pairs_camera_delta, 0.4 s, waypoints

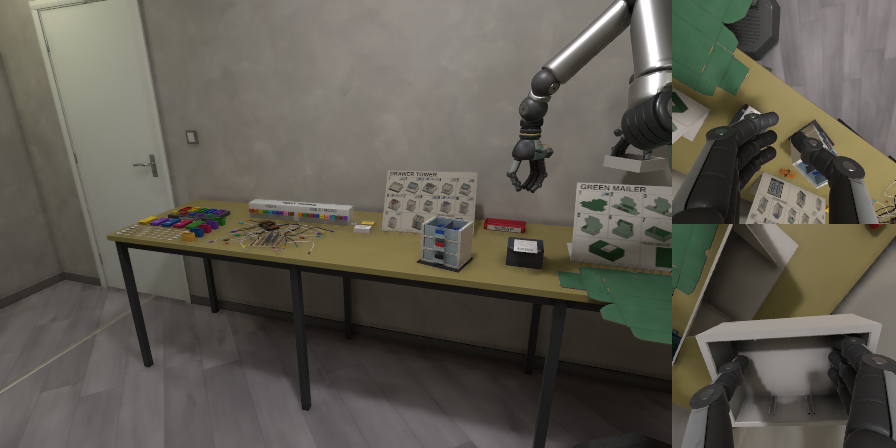R 1148 -243 1581, 7 95 29, -29 -26 92, 93, tips 0 -52 150, 23 60 148, 0 60 148, -23 60 148. L 586 -118 1269, 3 94 33, -99 8 -14, 15, tips 0 17 144, 23 -15 146, 0 -16 146, -23 -15 146. Base. Camera 659, -4 -95 -32

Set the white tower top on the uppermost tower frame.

R: position x=-30 y=-21 z=-32 rotation rx=-1.2 ry=-13.0 rz=-4.6 grip=+14 thumb thumb_x=+0 thumb_y=-12 thumb_z=-4 index index_x=+0 index_y=+3 index_z=-1 middle middle_x=+0 middle_y=+3 middle_z=-1 ring ring_x=+0 ring_y=+3 ring_z=-2 | L: position x=+0 y=+0 z=+0 rotation rx=+0.0 ry=+0.0 rz=-0.1 grip=+1 thumb thumb_x=+0 thumb_y=+0 thumb_z=+0 index index_x=+0 index_y=+0 index_z=+0 middle middle_x=+0 middle_y=+0 middle_z=+0 ring ring_x=+0 ring_y=-1 ring_z=+0 | base forward=+0 left=+0 turn_left=+0.0
